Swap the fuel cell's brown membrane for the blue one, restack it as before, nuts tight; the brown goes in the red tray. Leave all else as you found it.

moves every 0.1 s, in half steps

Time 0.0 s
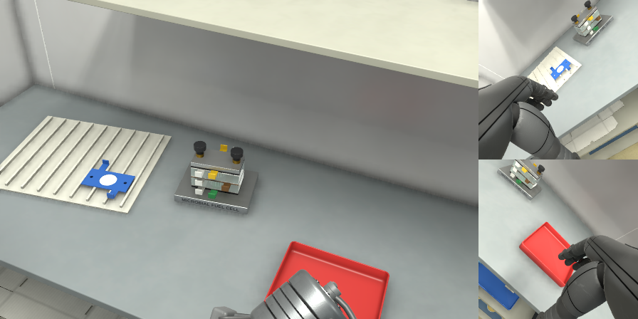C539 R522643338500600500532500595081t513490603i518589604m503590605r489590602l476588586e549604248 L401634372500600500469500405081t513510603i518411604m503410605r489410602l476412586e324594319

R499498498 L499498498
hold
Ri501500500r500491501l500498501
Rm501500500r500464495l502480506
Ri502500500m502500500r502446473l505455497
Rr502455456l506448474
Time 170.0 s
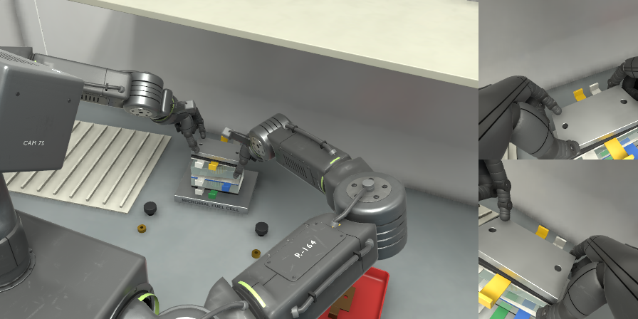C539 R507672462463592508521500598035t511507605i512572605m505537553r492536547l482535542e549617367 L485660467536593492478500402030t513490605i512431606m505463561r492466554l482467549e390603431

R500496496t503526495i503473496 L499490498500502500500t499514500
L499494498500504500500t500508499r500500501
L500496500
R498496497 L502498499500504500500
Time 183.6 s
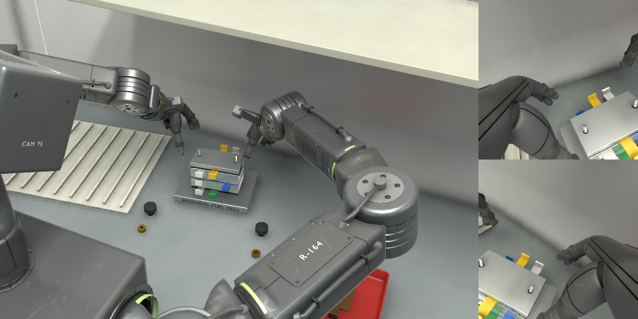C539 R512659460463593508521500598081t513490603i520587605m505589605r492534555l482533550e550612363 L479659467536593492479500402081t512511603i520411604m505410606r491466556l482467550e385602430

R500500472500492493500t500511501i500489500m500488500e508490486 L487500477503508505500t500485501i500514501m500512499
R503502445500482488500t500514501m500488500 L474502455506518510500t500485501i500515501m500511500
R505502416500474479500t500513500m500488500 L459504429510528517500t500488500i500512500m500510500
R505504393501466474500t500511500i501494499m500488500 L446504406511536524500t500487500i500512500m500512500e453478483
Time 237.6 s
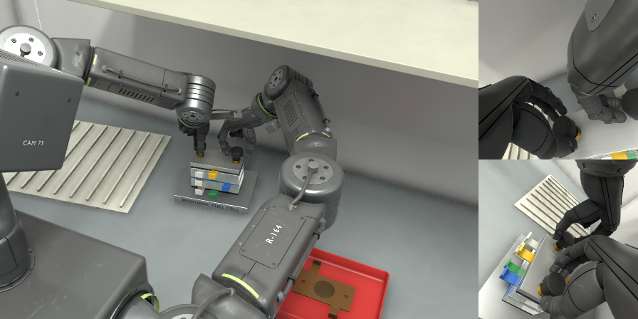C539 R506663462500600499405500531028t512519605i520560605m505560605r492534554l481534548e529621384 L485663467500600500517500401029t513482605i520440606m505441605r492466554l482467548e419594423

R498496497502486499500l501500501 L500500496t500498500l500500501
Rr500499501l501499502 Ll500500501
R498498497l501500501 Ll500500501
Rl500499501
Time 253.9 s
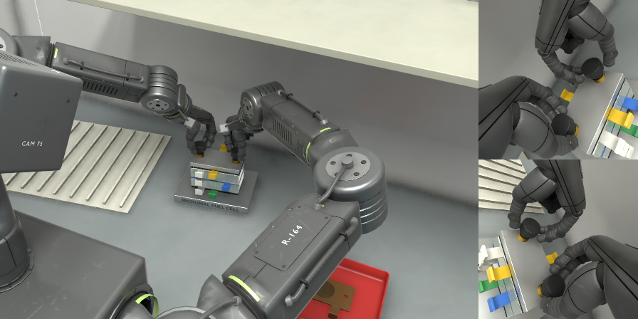C539 R506663462501600499455502589029t511518605i520560606m505559605r492534550l482533545e542611372 L485664467499600499442498418027t515481605i521441606m505442605r493466548l482466543e401596428

R502498499502374503500r499500502 L500496500502372499500e582500485
R498500497502378503500r499500502 L500496500502376499500t499500500r499500502l500500502
R497502495501384502500e403532572 L497498499503384501500l500500502e594514478
R495500496501410502500r500500502l500500501e399504565 L498498497501410502500l500500502
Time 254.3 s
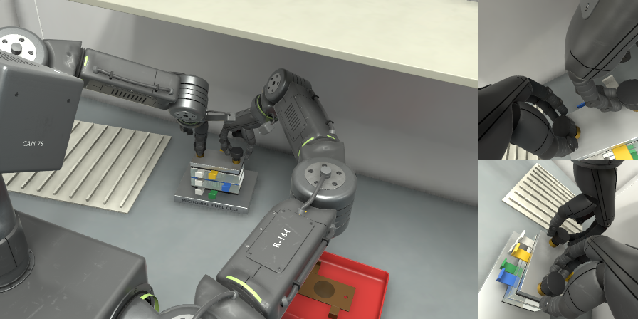C539 R506664462500600499408501540029t512518605i520560606m505559605r491534553l482532548e534622380 L485663467500600500508499400028t513482605i521441606m505441605r492466550l482466545e414596426

R495496496501446502500l500500501 L500498496501446502500t500499499r500500502
Rr500500502l500500501 Lt500498499
Rr500500502l500500501
L498498497
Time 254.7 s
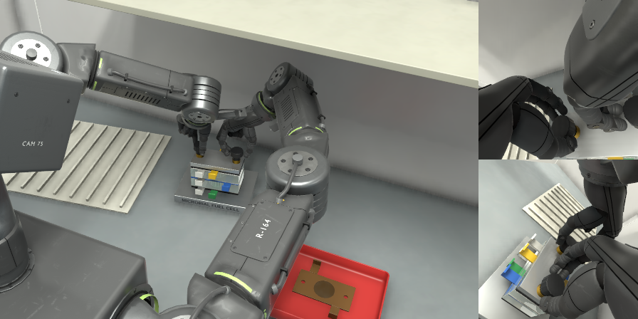C539 R506663462500600500403500525028t512518605i520560606m505559605r492534555l482532550e526621385 L485663467500600500524500403027t513481604i521441606m505441605r492466552l482466546e420596424

hold
Rt500505500i500496500m500497500 Lt499497500i499504500m500503500r500500504l501501504
Rt500506500i500494500m500495500 Lt499496500i499506499m500504500
R498498497500510500500t500506500i500494500 L499498498500510500500t499501500i499506499m500504500
R499498498502546499500t500501500i500498500m500498500 L499498498500546500500i500506500m500499500
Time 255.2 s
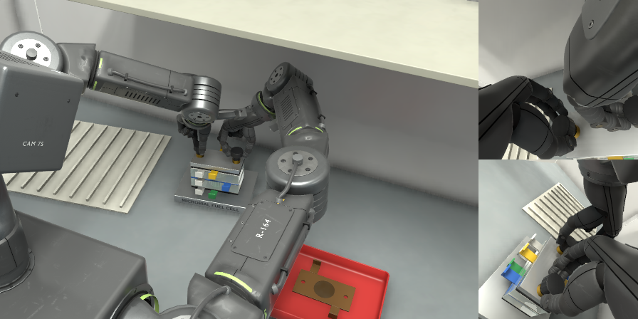C539 R506663462500600499403500526023t512521605i520556606m505556605r492534555l482532550e526620385 L485663467500600500522500403023t513480604i520445605m505444605r492466556l482467550e420596424

R499498498502584499500t501507498i499497499m500498499 L499500498500584500500t500495499i500502499m500501499
R500498496502612499500t501513496i499494498m500496498r500500498l501501498e587452431 L498500497500612500500t501488498i500503499m500503499r500500498l500500498e403520535
R497498495503624501500t502517495i498491497m500494497 L498500497499622498500t501483496i499506497m500507497
R496498498504626502500r500500497e520402459 L496498498499626498500t500485497i499508498m500506498r500500497
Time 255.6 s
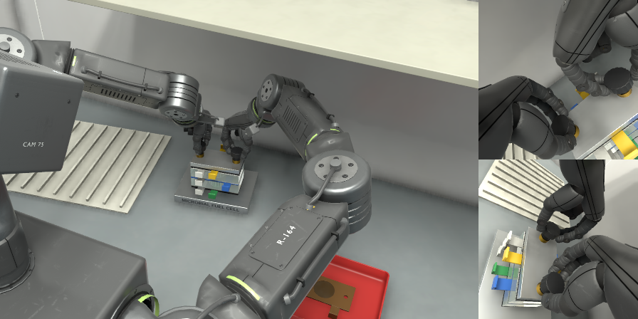C539 R506663462502600499432502573021t512523604i520557606m505556605r492534554l482533548e540613375 L485663467499600499468499405021t514479604i520445605m505444605r492466554l482467549e406598428

R496498498504626502500l500500498 L497498499499628498500i498509498m500507498l501500498
R496498498502626503500r500500498l500500498e455400498 L497498499501628497500r500500498
R496498498501626502500i499492498r500500498e451440515 L497498502501628497500r500500498l501500498
R497498499503628501500e444470527 L498498504501628497500t500487496r500500498l500500498
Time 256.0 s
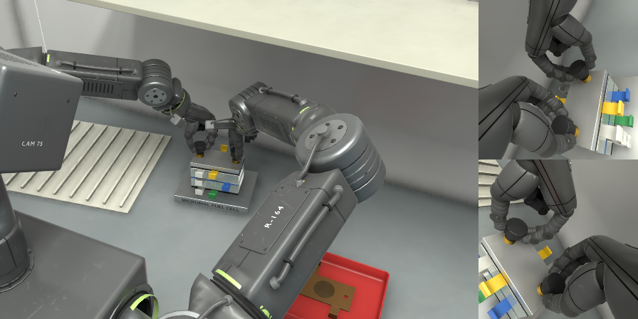C539 R506664462500600498498502600020t511523604i520556605m505556605r492534551l482533546e535597373 L485663466498600499413498451021t514479605i520445605m505444605r492466552l483467547e395607432

R498498501503630498500r500500498l500500498e441500541 L499498503501628497500
R498496501503630498500e434516550 L499498503498628497500t498486496r500500498l500500498
R498496501503620498500 L498498501497620495500
R498498501502584499500t504515496r500501498l500501498 L498500501497584495500
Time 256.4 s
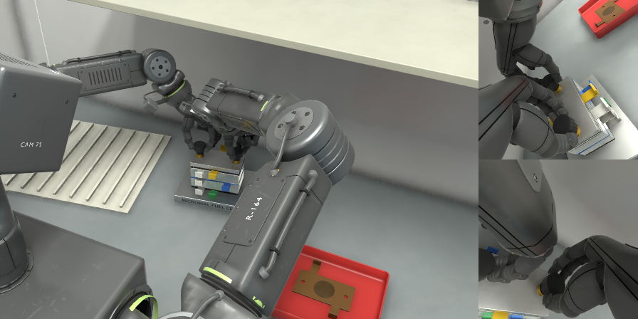C539 R506664462499600500565500576020t511523604i520556605m505556605r492534550l482533545e526597380 L485663467498600501402497521021t516479604i520445606m506445605r492466550l483467545e402620434

L500498500498546497500t495486496i499509497r500499498l500499499
L500498500
hold
R497498499499502498500t506515496r500501499l500501500
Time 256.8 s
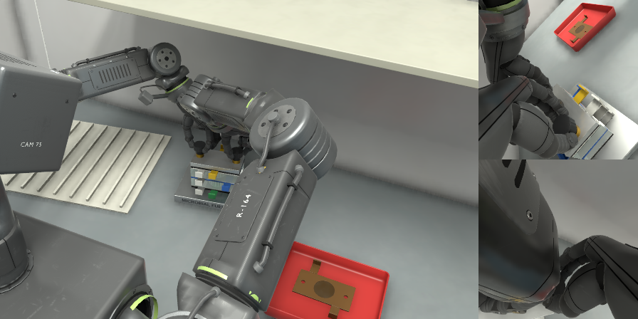C539 R506664462500600501578500562020t511523604i520556605m505556605r492535548l482534543e522598382 L485663467499600500409499541021t516479604i520445605m506445605r492466548l482466544e407622433

Lt494486496r499499499l500499499
hold
Lt494487496i499508498
R498498501t502507498i499496499m500497499 Lt498494499i499504499m500503499
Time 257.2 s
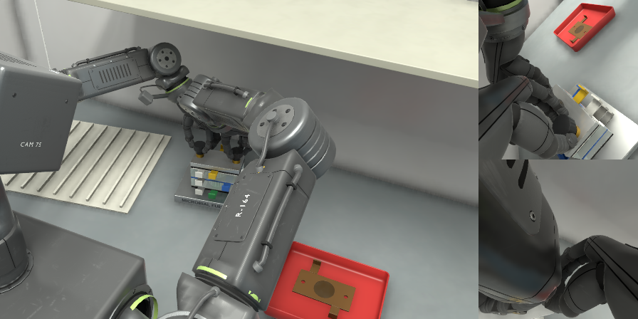C539 R506664462500600501579499562021t511523604i520556605m505556605r492535547l482535543e522598382 L485663466499600500409499541021t515479604i520445605m506445605r491465547l482465543e407622433

Rt499500500i500501500m500501500 Lt501500500i500499500m499500500r501501501l500501501
R498498501498474501500t500499500 L499498503500474500500t501501500m500499500e475488501
R497498499498434501500t500499500i500502500m500502500e557514474 L498500501500434500500t500501500i500498500m500498500
R498498497498400501500t501499500i500503500m500502500 L499500498500398500500t499502500i500498500m500497500
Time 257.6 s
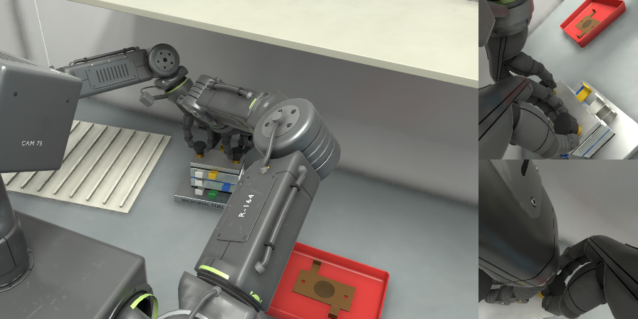C539 R505664463500600500569500572025t510520605i520557605m505557605r492535547l482535543e525599381 L485663467499600501404498528025t516481605i521443606m506444605r492466548l482466544e404620434

R500498496500382500500t501499500m500502500 L499498494501380497500e434430497
R501496495503374501500 L499498494501374497500t500501500
R502498496503372501500m500500499 L498498492501374497500t499500500i499498500r500500501l500500501
R503498498503372501500m500499500r500500501l500500501 L499498494500374496500m500499500
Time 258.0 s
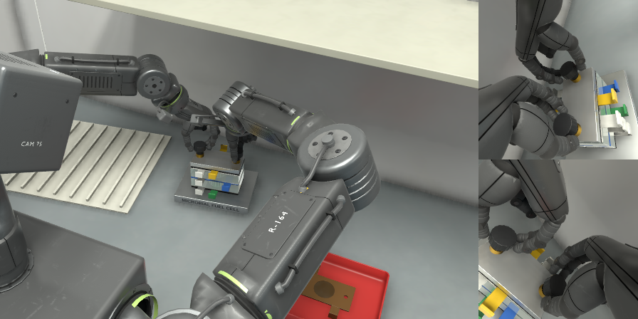C539 R505664462500600499506501600028t511519605i520559606m505559605r492535547l482535543e539604373 L485664467498600500409498458028t516482605i521441606m505441605r492466548l482466544e395606432

R504498500501372502500t501500500m500500501r500498503l501498503 L500498496500374496500t498499500r499500502l500501503e556420470
R503498498501372502500m500500501r500499505 L500496500501372497500r499500504
R501498497502372503500m500501500l500499502 L500496500502372499500t498499500l501502503
R501500497502374503500r500499503l500500501e445560553 L498496501503372501500l501500503e592498479
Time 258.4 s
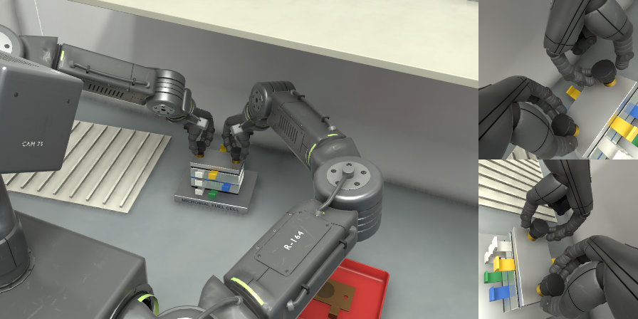C539 R506663462502600499438502578028t512519605i520560606m505559605r492534552l482533546e541617374 L485664467500600499460499408028t514481605i520440606m505441605r492466552l482467547e406595427

R499500498502378503500r500499502l500500501 L497496499503376501500t499500500i500501500r500500502e598510478
R496500498502396503500r500500502e391508572 L498498497503396501500l500499502
R494498497501434502500r500500502l500500501 L499498494500434500500r500500502
R495494496l500500501 L499498494500468500500
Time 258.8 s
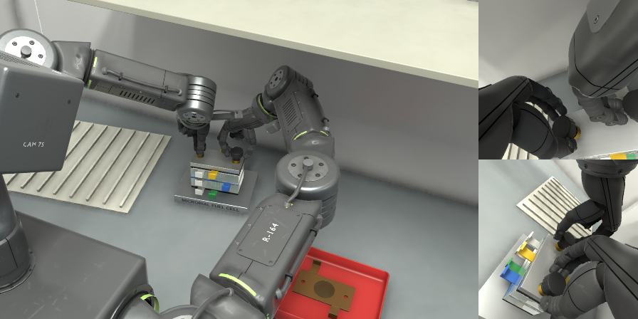C539 R506664462500600499404500529028t512519605i520560606m505560605r492534554l482533547e528621384 L485663467500600500519500402029t512482605i520441606m505441605r492466554l482467549e419596424

R497494495502490499500l500500501 Le516502495
Rr500500501l500499503
L499500498
hold
